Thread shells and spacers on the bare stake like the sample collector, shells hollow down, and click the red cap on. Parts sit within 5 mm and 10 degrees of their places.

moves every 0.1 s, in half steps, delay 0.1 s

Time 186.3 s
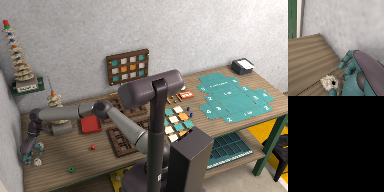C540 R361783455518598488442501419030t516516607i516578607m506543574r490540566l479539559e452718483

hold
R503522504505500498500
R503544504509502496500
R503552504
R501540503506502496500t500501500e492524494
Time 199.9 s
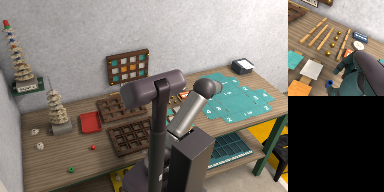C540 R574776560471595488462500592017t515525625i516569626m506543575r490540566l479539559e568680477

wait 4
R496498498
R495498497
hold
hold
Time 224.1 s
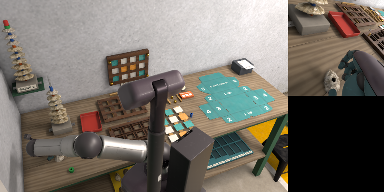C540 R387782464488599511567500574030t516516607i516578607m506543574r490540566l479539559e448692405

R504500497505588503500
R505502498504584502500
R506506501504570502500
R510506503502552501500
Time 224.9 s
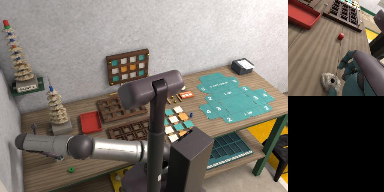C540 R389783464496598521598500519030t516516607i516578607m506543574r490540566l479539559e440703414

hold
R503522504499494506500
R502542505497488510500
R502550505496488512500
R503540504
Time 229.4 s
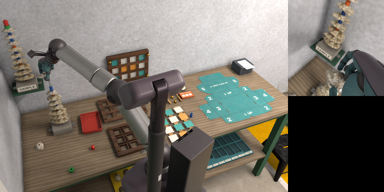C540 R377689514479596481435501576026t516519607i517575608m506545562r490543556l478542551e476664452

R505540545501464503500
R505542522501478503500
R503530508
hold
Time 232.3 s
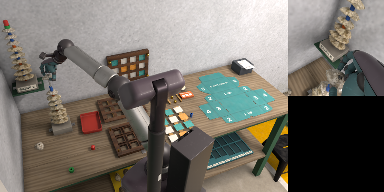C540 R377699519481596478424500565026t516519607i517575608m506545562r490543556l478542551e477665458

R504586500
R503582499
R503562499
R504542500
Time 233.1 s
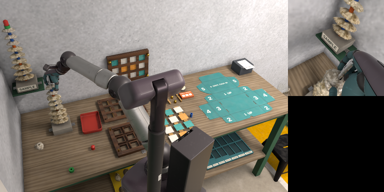C540 R377715519481596478424500565026t516519607i517575608m506545562r490543556l478542551e478664458

Rt501511497
Rt502509502i500493503m500500501
Rt501500512i498505514m500499504r500499502l500500501
Rt498485517i497525516m500499506r500497503l501499503
Rt497470513i498531510m500499509r500497508
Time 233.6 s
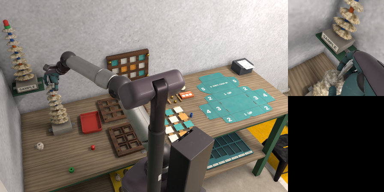C540 R377714519481596478424500565025t518521615i515577618m506544565r490543557l478542551e478664458

Rt498471505i501522502m500499508r500499505l501498506
Rr500500503l500499505
Rt500493498r500500502l500499504
Rt500497499m500501502l500499502
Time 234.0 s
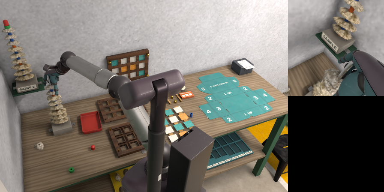C540 R377715519481596478424500565070t515490624i515605624m506543573r490541562l478539557e478664458

Rr500500502l501500502
Rr500500502
R507498504
R521494515
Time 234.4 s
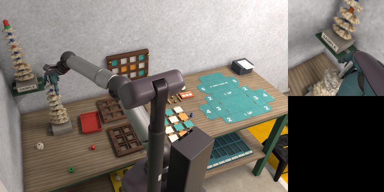C540 R378715519481596478424500565072t515488623i515605624m506544574r490540565l479539560e478664458

R543494530m500500501
R575498546500504500500
R605506554498506499500t500513502i500488502
R626522552498510499500t500517502i500484502m500500499
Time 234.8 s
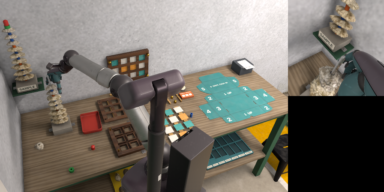C540 R384715524481596478424500565072t515488623i515605624m506544575r490540566l479539560e483662459

R638534546500510500500t500515501i500485501
R642544537499510502500t500510500i500490500
R645550532500510500500t500510500i500490500
R645552528500510500500t500513500i500490500
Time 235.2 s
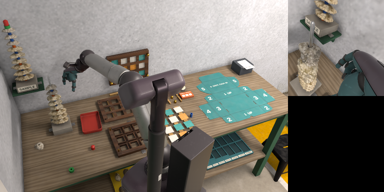C540 R404720531480596479428500569044t515506625i515586626m506544574r490540566l479539560e494657457

R644554525500510500500i500490500
R644554520500510500500t500509500i500488500
R645556519500510500500t500509500i500494500
R644556516500510500500t500503500i500494500
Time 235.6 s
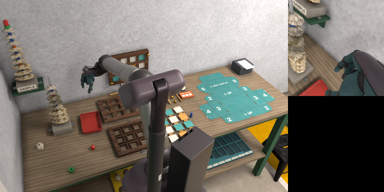C540 R426728535478595480432500573024t515519625i515573626m506544574r490540566l479539560e503654455

R645556514500510500500t500503499i500493499l500500499e536490487
R646554512498510499500i500497499l500499500
R646552512498510499500t500503500
R647552511500510500500
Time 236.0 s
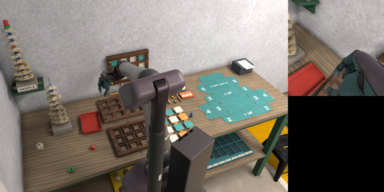C540 R448737537477595481436500577017t515523624i515567625m506544574r490540566l479539559e508652453

R647550511500510500500
R647550511500510500500l500501500
R647548511500510500500
R648548509500510500500
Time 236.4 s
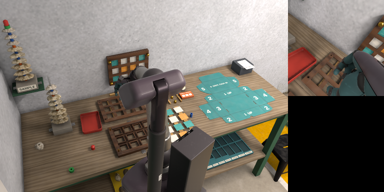C540 R470745539476595482440500580016t515525625i515568625m506544574r490540566l479539560e513652454

R648546507500510500500
R648544507500510500500
R648544507500510500500
R650542508500510500500
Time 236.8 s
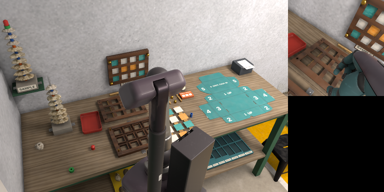C540 R492752541475595483444500583016t515525625i515568625m506544574r490540566l479539560e517653458

R648540507500510500500
R650540508498510499500
R650538508500510500500
R650538508500510500500
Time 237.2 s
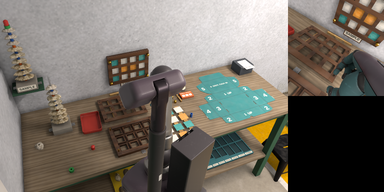C540 R515758542474595484449500586016t515525625i515568625m506544574r490540566l479539560e522656465

R650536508500510500500
R650534508500510500500
R651534506500512500500
R651534506500510500500
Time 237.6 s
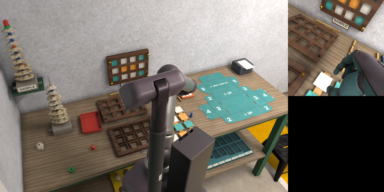C540 R538764544473595486453500589016t515525625i515568625m506544574r490540566l479539560e531661474

R649534505500510500500
R646534508500510500500e565552553
R635534507500510500500
R615532506500508500500
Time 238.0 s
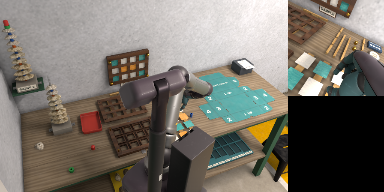C540 R561769545472595487459500591016t515525625i515568625m506544574r490540566l479539560e541668482

R592532503500506500500
R562530502501504498500
R540526500
hold
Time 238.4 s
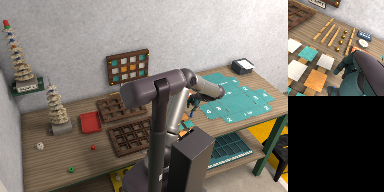C540 R575774546471595488462500592016t515525625i515568625m506544574r490540566l479539560e548674486

hold
R503502499
hold
hold
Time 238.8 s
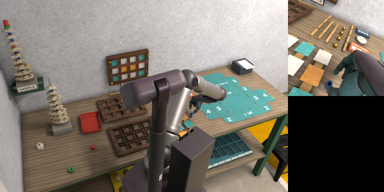C540 R577776546472595488462500592016t515525625i515568625m506544574r490540566l479539560e549675486

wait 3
R496498498
R495498497
hold
hold
R497500496
hold
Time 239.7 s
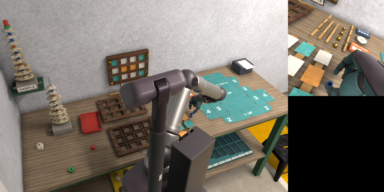C540 R576776546472595488462500592016t515525625i515568625m506544574r490540566l479539560e549675486

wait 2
R498518495
R499538493t500502500i500501501
R497546492t500506499i500497500m500500499l500500499
R499540493t500501499i500499500m500499500l500499500
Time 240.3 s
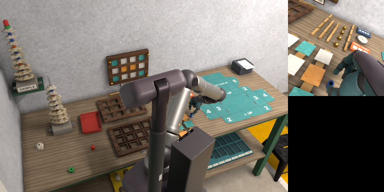C540 R576779546472595488462500592016t515526625i516569625m506544574r490540566l479539560e550677487

R500524496t500499500m500500501
Rm500500501
hold
R498500499t500505500i500496500l500501500
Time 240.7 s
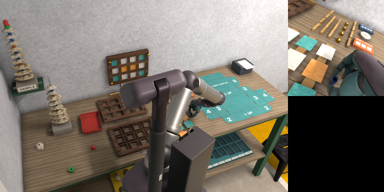C540 R576783545472595488462500592015t515526624i516568625m506543574r490540566l478538560e551678488

hold
Rt500506500
Rt500504500i500496500
Rt500504500i500496500
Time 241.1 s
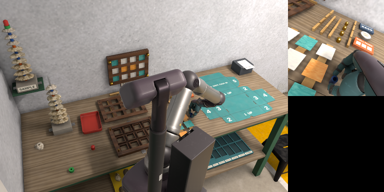C540 R576784545472595488462500592007t515532624i516564625m506543574r490540566l478539560e551678488

Rt500504500i500496500
Rt500502500
Rt500504499i500496499m500500499
Rt500508497i501492497m500500497r500500497l501500498
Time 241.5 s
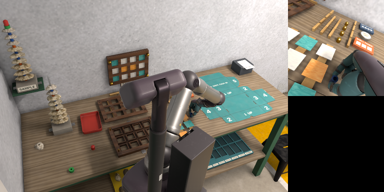C540 R576783545472595488462500592004t516534625i516562626m506543574r490540566l478539560e551678488

Rt500510496i501490496
Rt501511497i502489497m500500497l501500497
Rm500500497r500500497
Rt501505499i501495499m500500497l501500498
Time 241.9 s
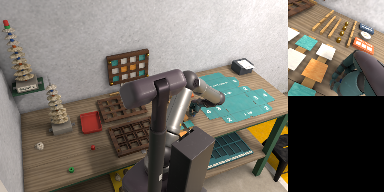C540 R576784545472595488462500592000t516541622i517553623m506544571r490540563l479539557e551678488

Rt499498502i499502502m500500504r500500504l500500503
Rt499499502i499502502
Rt499501501i499500501
Rt500500501i500500501l500500501
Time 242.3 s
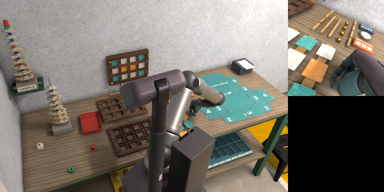C540 R576783545472595488462500592000t515540624i516555625m506543574r491540566l479539559e551678488

R499496497t500484500i499514500
R499492497t500484500
R499484497
R498476499
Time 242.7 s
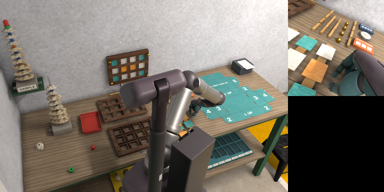C540 R576783545472595488462500592012t515528625i515566625m506544574r491540566l479539560e551677488

R498464499
R499454497
R501458498
R501470498
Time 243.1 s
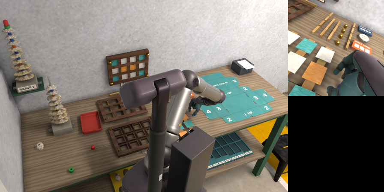C540 R576778545472595488462500592017t515525625i515569625m506544574r491540566l479539560e549675486

hold
hold
hold
hold
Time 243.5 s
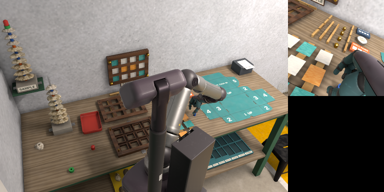C540 R576775545472595488462500592017t515525625i515569625m506544574r491540566l479539560e549674485

R522498509
R544498520500502500500
R546500521
hold
hold
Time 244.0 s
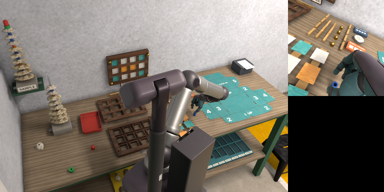C540 R581775548471595488463500593017t515525625i515569625m506544574r491540566l479539560e552677487

hold
hold
R500522500
R500542500t500502500i500499500
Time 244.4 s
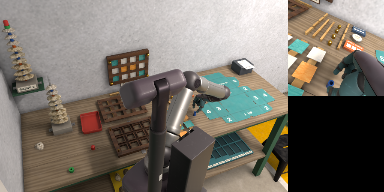C540 R582775548471595488463500593017t515525625i515569625m506544574r491540566l479539560e552678487

R498550499t500506499i500495499m500500499r500500499l500500499
R498542499t500501500i499500500m499500500r499500500l500499500
R498526499i499500500l500499500
Ri500501500l500500501
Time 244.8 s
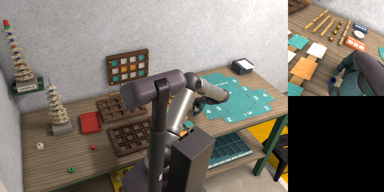C540 R582782549471595488463500593013t515528624i515567625m506544574r490540566l479539559e554681489

Rt500499500
Rt500505500i500496500
Rm501500500
Rt500505500l500500499
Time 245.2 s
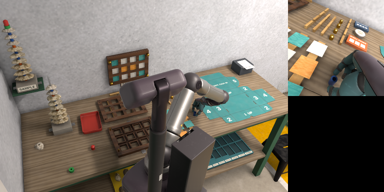C540 R582783549471595488463500593011t515528624i515566625m506544574r490540566l478539560e554681489

Rt500505500i500496500
Rt500504500i500496500
Rt500504500i500496500
Rt500501500i500499500
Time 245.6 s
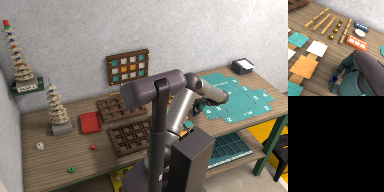C540 R582783549472595488463500593004t515533625i515562626m507544574r490540566l478539559e554681489

Rt501506498i501494498m500500499r500500499l501500499
Rt501511496i502489496m500500497r500500497l501500497
Rt501514495i502486495
Ri502488496m500500497r500500497
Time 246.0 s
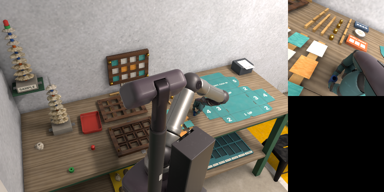C540 R582783549472595488463500593002t515535624i516560625m507544572r490540564l479539558e554681489

Ri502487496m500500497r500500497l501501497
Rm500500497
Rm500500497r500500497
Rm500500497r500501497l500500498
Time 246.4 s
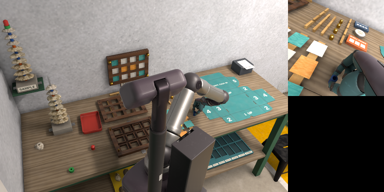C540 R582783549472595488463500593002t515535624i516560625m507544569r490540561l479540554e554681489

hold
Rm500500497r500501497l500500498
R496496498
R490478497m500500497r500501498l500501499
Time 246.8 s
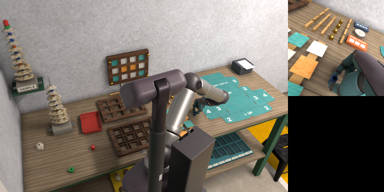C540 R582783549471595488463500593002t515535624i516560625m507544565r490541557l479540552e554681489

R479456494
R453430490
R427414486m500501499r500502499l500501499e435432461
R400406481e419422448
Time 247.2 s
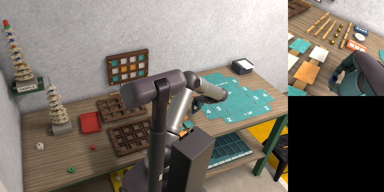C540 R577775548472595489463500593002t515535624i516560625m507544563r490542556l478541551e549675486

R384408478e412420438
R373412477
R367416476
R364420477
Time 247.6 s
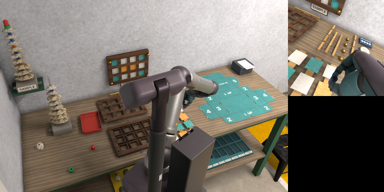C540 R559762545472595489463500593002t515535624i516560625m507545563r490543556l478542551e536663476

R362424476
R360426475
R360428475
R359428474
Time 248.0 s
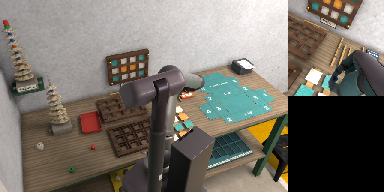C540 R537750542472595488463500593002t515535624i516560625m507545563r490543556l478542551e525654461

R359430474
R360430475
R360432477
R360432477
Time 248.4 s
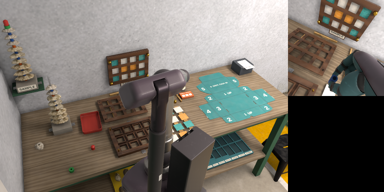C540 R516740538472595488463500593002t515535624i516560625m507545563r490543556l478542551e520650446

R358434476
R358434476
R357434478
R359434479
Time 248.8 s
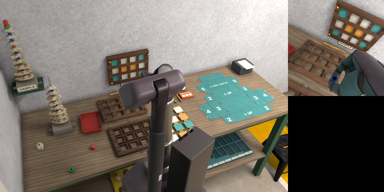C540 R494730535472595488463501593002t515535624i516560625m507545563r490543556l478542551e519648435

R359434479
R357436478501500503500
R357434478
R357436478
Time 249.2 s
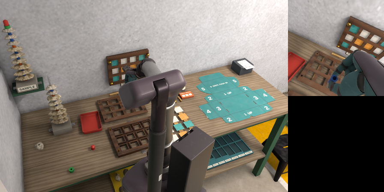C540 R472720532472595488462500593002t515535624i516560625m507545563r490543556l478542551e520648431

R357436478
R357436478
R356436480
R356438480
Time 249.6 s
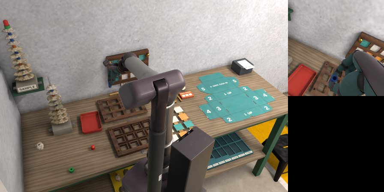C540 R450710529472595489462500593002t515535624i516560625m507545563r490543556l478542551e518648433

R358438481
R359438479
R357438478
R356438480
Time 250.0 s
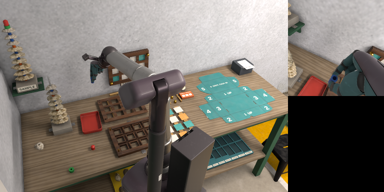C540 R428701526472595489462500593002t515535624i516560625m507545563r490543556l478542551e513649440

R356440480
R356442480
R356444480
R358446481
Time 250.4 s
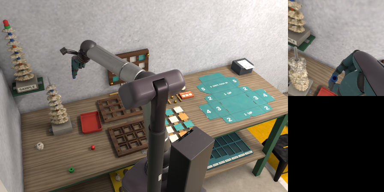C540 R405692523472595488462500593002t515535624i516560625m507545563r490543556l478542551e501652449

R362452481
R379462482
R400474486
R428490488
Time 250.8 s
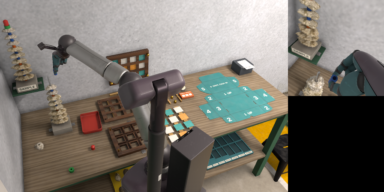C540 R385686521472595489463500593002t515535624i516560625m507545563r490543556l478542551e486659456

R453500492
R475506496
hold
hold
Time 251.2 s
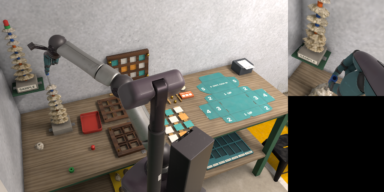C540 R378686520471595489463500593002t515535624i516560625m507545563r490543556l478542551e480663458

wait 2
R503498499
hold
R504498500
hold
R506500501
R506502501
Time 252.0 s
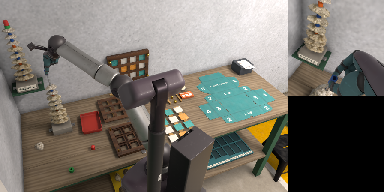C540 R378686520471595489463500593002t515535624i516560625m507545563r490543556l478542551e480663458

R506506501
R504508500
R504510500
R504510500
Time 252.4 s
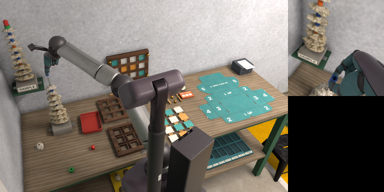C540 R379688520471595489463500593002t515535624i516560625m507545563r490543556l478542551e481662457

R504508500
hold
hold
hold
